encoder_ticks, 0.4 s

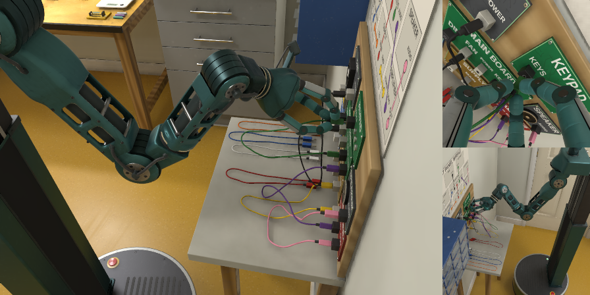R joints 3 21 123 36 -97 74, 609 35 264, 85 -8 -52, 8 -96 27, 11, tips 0 -13 153, 12 7 153, -13 7 153. Torso joints 703. Camera 447 -539 746, -6 72 -69, 100 3 -6
2078,2292,3442,2460,941,2890,11,0,-13,153,12,7,153,-13,7,153,703

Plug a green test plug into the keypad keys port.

2079,2296,3435,2459,943,2887,2,0,-10,151,6,4,150,-7,3,150,703
